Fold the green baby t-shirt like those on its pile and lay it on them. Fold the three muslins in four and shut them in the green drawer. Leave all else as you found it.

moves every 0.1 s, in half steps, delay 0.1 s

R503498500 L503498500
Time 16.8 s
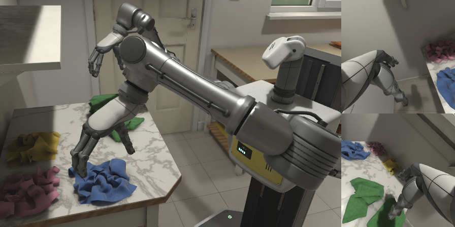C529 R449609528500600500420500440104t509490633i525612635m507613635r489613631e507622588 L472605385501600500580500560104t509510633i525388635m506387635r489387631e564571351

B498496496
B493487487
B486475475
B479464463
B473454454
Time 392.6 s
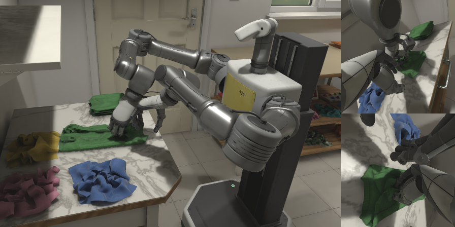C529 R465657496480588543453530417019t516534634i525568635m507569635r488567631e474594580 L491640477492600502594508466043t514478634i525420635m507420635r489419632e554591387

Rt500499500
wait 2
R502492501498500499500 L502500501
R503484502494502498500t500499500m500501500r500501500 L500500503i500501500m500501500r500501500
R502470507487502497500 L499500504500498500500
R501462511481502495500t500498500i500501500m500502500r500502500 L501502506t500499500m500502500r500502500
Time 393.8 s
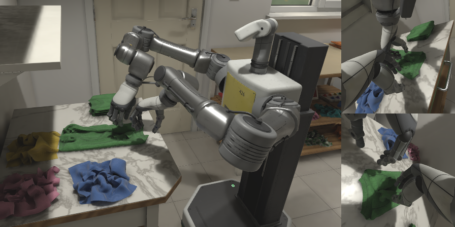C529 R466647499486596522450512414027t515529634i525572635m507572635r488573631e476594596 L490642478492600503594509467039t514477634i525422635m507422635r489421632e551592388

R537500551470512493500t500499500i500501500m500501500r500501500 L494520521
R549506558472512491500t499497500i500504500m500503500r500504500 L494520521500498500500
R550510556476510492500t500499500i500501500m500501500r500501500e539508588 L493518520
R542510544484506495500t499497500i500503500m500503500r500503500e533504566 L496514515500498500500
R527506528491504496500 L498510509
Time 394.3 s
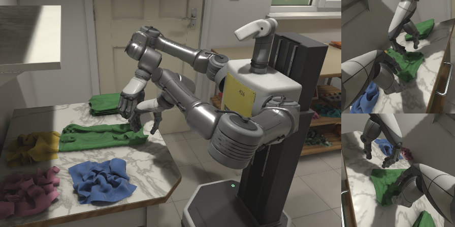C529 R476647512493600496442493419034t514526634i525576635m507576635r488577631e486597622 L488648484492600503595508469038t514477634i525422635m507422635r489422631e544595392

R514504511495502496500
R506500502
hold
hold
R500504500 L502502501
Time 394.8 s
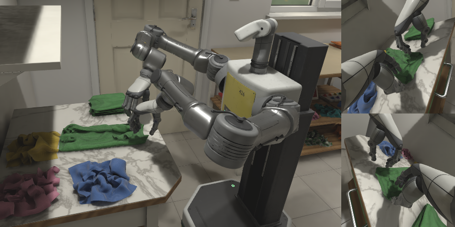C529 R478648514495600493441491420037t514524634i525578635m507578635r488578631e487598625 L487649485492600503595509469038t514477634i525422635m507422635r489422631e544595393

R500510500 L502508501
R498520499 L499518502
R500526497 L497528500
R500532497 L496532502
R498530499 L499530502
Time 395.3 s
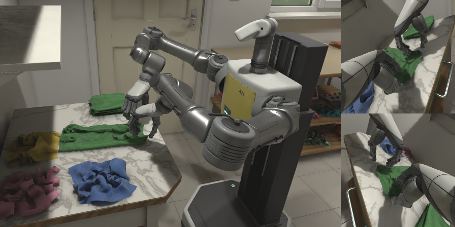C529 R478653514495600493441491419037t514524634i525578635m507578635r488578631e486600624 L487653485492600503595508469038t514477634i525422635m507422635r489422631e543597393

R500524500 L499522502
R501514498 L500514500
L500506500499500502500
hold
R502498501
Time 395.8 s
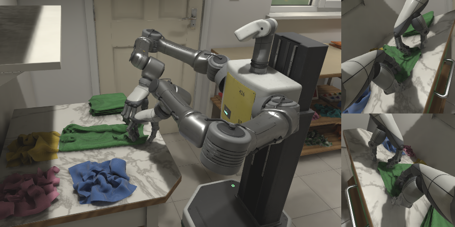C529 R477658514495600493441492419037t514524634i525578635m507578635r488578631e485603624 L486658485492600502595509469038t514477634i525422635m507422635r489422631e541600393

hold
L503498500
R503500500 L503500500
R503502500
R503502500 L502502501
R501502498 L502504501
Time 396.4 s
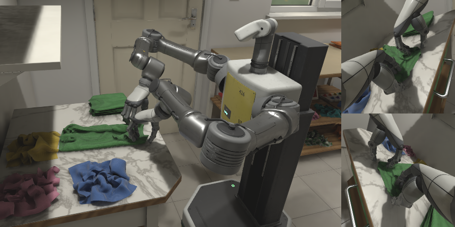C529 R477658514495600493441491419037t514524634i525578635m507578635r488578631e485603624 L486658485492600502595509469038t514477634i525422635m507422635r489422631e541600393

R501504498 L500504500
R501504498 L501504498
R503504500
R503502500t501503500i500499500m500498500r500498500 L503502500t500498500i500501500m500502500r500502500
R503502500t500502500m500499500r500496500 Li499500500m500501500r500504500
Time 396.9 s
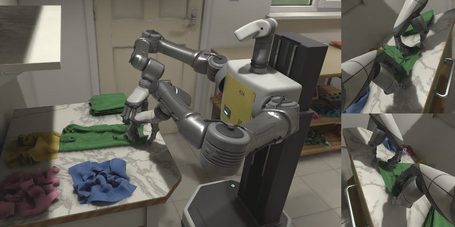C529 R477659514495600493441492419037t514524634i525578635m507578635r488578631e485604624 L486659485492600502595509469038t514477634i525422635m507422635r489422631e541601393

R501502498t501507499i500498500m500498500r500494500 Lt501493499i500503500m500502500r500506500
R501504498t500502500i500499500r500499500 Lt500498500i500501500r500501500
Rr500499500 L502500501t500499500r500501500
Rt500505499i500497499m500498499r500497500 L502502501t500493498i500504499m500503499r500503500
Rt501511498i500494499m500496499 L501504498t500499500i500501500m500501500r500502500
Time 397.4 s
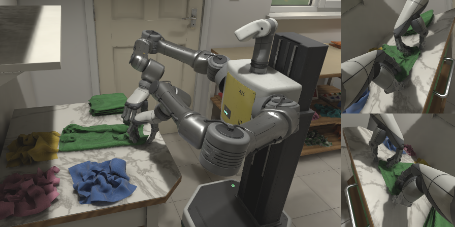C529 R477660513495600493441491419031t515529634i525576635m507576635r488574631e485604624 L486660485491600502595509469032t515473634i525424635m507424635r489426632e541601393

Rt501517495i499490498m500494498 L501502498t500497500i500504500m500504500r500503500
R503500500t501515495i499491498m499495499r500498500 Lm500504501
Rt500511496i499492498m499495499r500497500 L502500501t500502500i500501500m500501500
R502500501t499505499i500496499 Lt500493498i500503499m500502499r500503500
Rt498501501i500498500m500498500r500498500 L503502500t501486496i499507498m500503498r500503500
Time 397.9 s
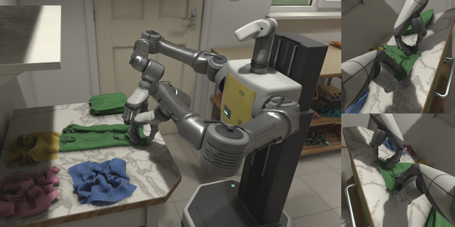C529 R477660513495600493441491419005t518546629i524566633m506569634r488570631e485605624 L486660485491600502595509469025t515469634i525428635m507429636r489430631e541602393

R502500501t498498502i500499501r500498500 L503504500t501483496i499509498m500505499
R503502500t498496502i500500501r500497500 L503504500t500488497
Rt498495502i500501501m500499501r500497500 L503504500t499496499i500503500r500501500
Rt498495502i501502501r500497500 L501504498t499501501r500503500
Rt499495502i501503501 L501504498t498505502i500499501
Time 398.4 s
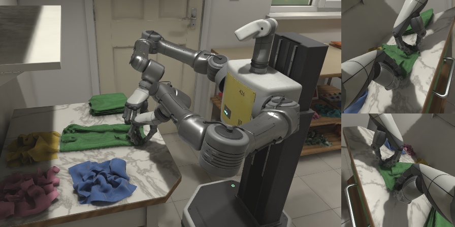C529 R477661514495600493441491419009t517541633i524565634m506567634r488565632e485605624 L486661485491600503595509469005t518455631i524436634m507433634r489434631e541602393

Rt499496501r500498500 Lt498506502i500498501
Rt499499500i500501500 Lt499503502i500499501r500502500
R503500500t500502499m500498500 Lt499496499i500501500m500502500
Rt500505499i500499500 Lt500492497i500503499m500503500
Rt501510497i500495499m500496499 Lt501487495i500506498m500505499r500501500
R500502500t501514495i499493498m500495498 L503502500t500490496i499506498
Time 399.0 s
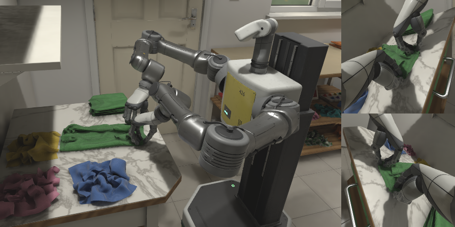C529 R477661514495600493441491419007t517542632i524565634m506566635r488563632e485605624 L486661485491600503595509469003t518455631i524437634m507434634r489437631e541602393

Rt500512495i499493498r500499500 Lt500492497
R503500500t500509496m500496499 Lt500492497m500504499
Rt500509497 L503504500t500492497i500506498r500501500
Rt500509497r500499500 Lt500492497
R502502501t500509496i499493498 Lt500492497
Rt500510496m500496499r500498500 Lt500492497m499504499
Rt500510496 Lt500492497
Rt500510496 L503502500t500492497
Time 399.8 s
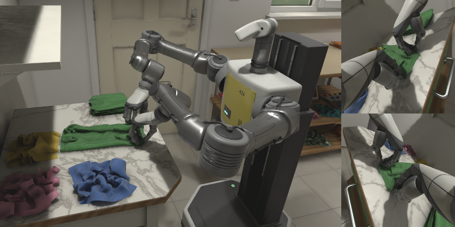C529 R477661513495600493441491419000t518547631i524563634m506563634r488561632e485605624 L486661485491600503595509469000t518453631i525438633m506435634r489438631e541602393

Rt500510496i499492498 Lt500491497r500501500
Rt500510496 Lt500491497
Rt500510496m500496499 Lt500491496i499507498m500504499
Rt500511496r500499500 Lt500491496m500505499
Rt500511496m500496499 Lt500491496
R504500501t500511495i499492497 L504500498t500491496
R509498502t500512495 L508496499t500490496r500501500
R515494504501500498500t500512495m500495498 L514492501501500498500t500490496
R524492505502500497500t500512495 L522490504501502496500t500490496i499507498
R532492507502502494500t500512495 L531492509502502494500t500490496
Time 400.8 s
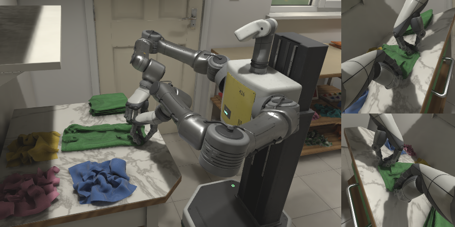C529 R478660514495600493441492419000t518547632i524562634m506562634r488560632e485604624 L487660486492600503595509469000t518453631i525438634m506437634r489440631e541602393

R537494508503502490500t500512495 L536494510503500490500t500490496
R528492506505500486500t500512495 L528492506504500485500t500489496i498507498m500505499r500501500
R513488503507500485500t500512495 L513488503505500484500t500489496
R497478498507500480500t500512495 L495476496507500480500t500489496
R486468495508500476500t500512495 L484468495508500476500t501488495i499508497m500505498r500501500
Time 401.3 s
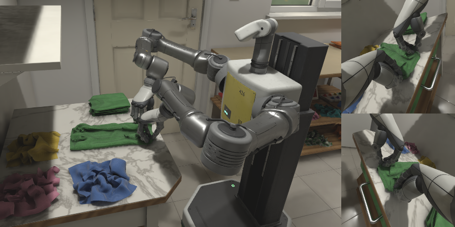C529 R485658516504600497440500420000t518547632i524562634m507562634r488559632e485603624 L494658487501600506595500469000t518453632i524439634m506438635r489441631e542600393

R482466494507500475500t500512495 L478466493508500476500t501488495i499509497
R479470494507500478500t500512495 L476470495507498478500t501488495
R476476495506502482500t501512495 L475476493505498481500t501488495
R473478492506504482500t501512495 L473478492505498484500t501487495
R472482491506504482500t501512495 L470482490505498484500t501487495
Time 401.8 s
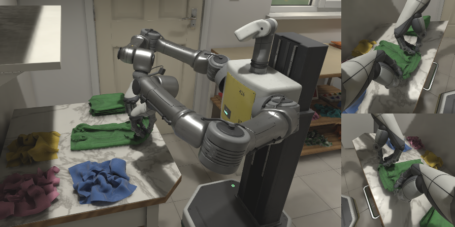C529 R481651515524597503442517421000t518547632i524562634m507562634r488559632e483602620 L489651486521597512594483469000t518454632i524439634m506438635r489441631e540600394

R470484490507502485500t501512495 L467484490505496484500t501487495r499501500
R469488491505502486500t501512495 L469488491505498484500t501487495m500505498
R472490494504502488500t501512495 L470490493503498487500t501487495
R479492494504502491500t501512495 L479494494502498491500t501487495
R488496496t501512495 L488496496501498496500t501487495i499509497
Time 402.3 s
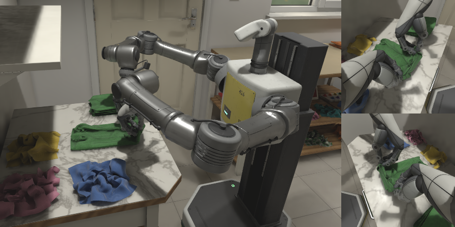C529 R473647512539592507443530423000t518547632i524562634m507562634r488559632e480603613 L480647484536592516591470470000t518453632i524439634m507438635r488442631e536602398

R497496498501500498500t501512495 L497498498501500498500t501487495
Rt501512495 Lt501487495m499506498
Rt501512495 Lt501486495
Rt501512495 Lt501486495i499509497r500501500
Rt501512495 Lt501486494
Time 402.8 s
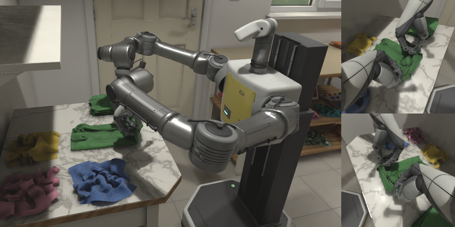C529 R472646512540591508444532424000t518547632i524562634m507562634r488559632e479603612 L479647484537591517590469470000t518453633i525440635m506439635r488442631e535603398

Rt501512495 Lt501486494i498510497m500506498r500502500 B503500500
Rt501512495 Lt501486494 B512499500
Rt501512495 Lt501486494m500506497 B524498500
Rt501512495 Lt501486494m500506497 B535498500
Rt501512495 Lt501486494i499510496 B540498500
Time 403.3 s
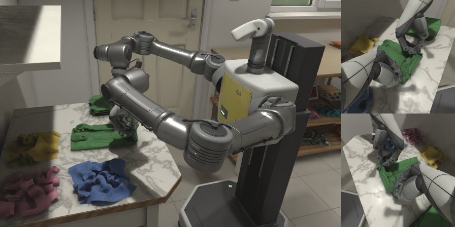C529 R466646511540591508444531424000t518547632i524562634m507562634r488559632e475604611 L473646482537591517590469470000t518452633i524441635m506440635r488444631e531603397

Rt501512495 Lt501486494 B538498500
Rt501512495 Lt501486494 B529498500
R509494502t501512495 L509492502t501487495 B516499500
Rt501512495 Lt501487495
Rt501512495 Lt501487495i498508497
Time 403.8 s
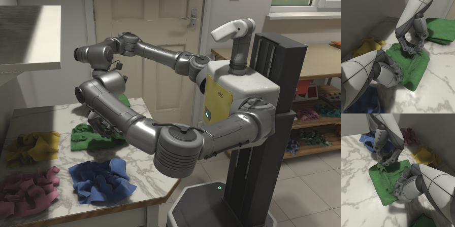C529 R451647507540591508444532424000t518547632i524562634m507562634r488559632e459603607 L458647478537591517590469470000t518451632i525442635m506439635r488444631e515603393

Rt501512495 Lt501487494
Rt501512495 Lt501487494m500507497r500501500
Rt501512495 Lt501487494
Rt501512495 Lt501487494
Rt501512495 Lt501487494
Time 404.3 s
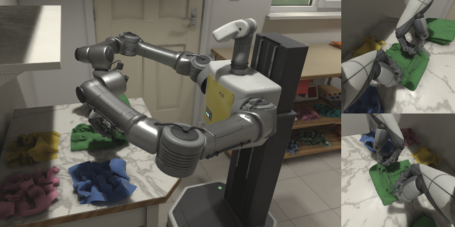C529 R451647507540591508444532424000t518547632i524562634m507562634r488559632e459604607 L459647478537591517590469470000t519451632i525442635m506439635r488445631e515603393

Rt501512495 Lt501487494
Rt501512495 Lt501487494
Rt501512495 Lt501487494
Rt501512495 Lt501487494
R498498499501500498500t501512495 L498498499t501487494
R492498497502502497500t501512495 L492498497500498497500t501487494
R484500495504502495500t501512495 L484500495500498493500t501487494
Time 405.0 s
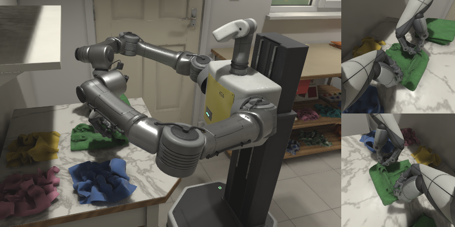C529 R451647507540591508444532424000t518547632i524562634m507562634r488559632e459604607 L459647478537591517590469470000t519451632i525442635m506439635r488445631e515603393

R478500493503502492500t501512495 L475500493502496491500t501487494
R470500493504504491500t501512495 L469502491501496488500t501487494
R467500490506504489500t501512495 L466500492500496487500t501487494
R467500490506504489500t501512495 L466500492500496487500t501487494
R467502490507504490500t501512495 L467500490501494488500t501487494
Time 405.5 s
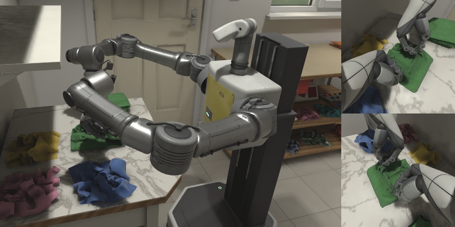C529 R445647505547587510444539427000t518546632i524562634m507562634r488559632e457605601 L452647477545587519588461473000t519451632i525442635m506440635r488445631e511604397

R468502493507504490500t501512495 L467502490501494488500t501487494
R467502490507504490500t501512495 L469504491501496488500t501487494
R469504491507504490500t501512495 L468506493500496490500t501487494
R470508490506504492500t501512495 L469508491500496490500t501487494
R469512491506504492500t501512495 L469510491500496490500t501487494
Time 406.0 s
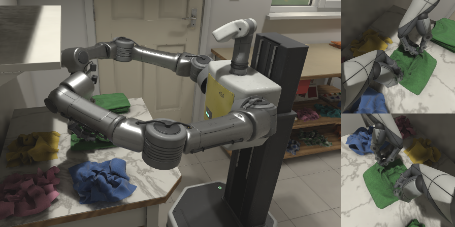C529 R435648503557581514446550432000t518546632i524562634m507562634r488559632e454607591 L442648474554581522584451476000t519451632i525442635m506440635r488445631e504607405

R470514493506504492500t501512495 L472514491500498490500t501487494
R473514492505502494500t501512495 L473514492499498492500t501487494
R478512493504502495500t501512495 L478512493500498493500t501487494
R486506495502502497500t501512495 L485508496501498496500t501487494
R494502498t501512495 L494504498t501487495
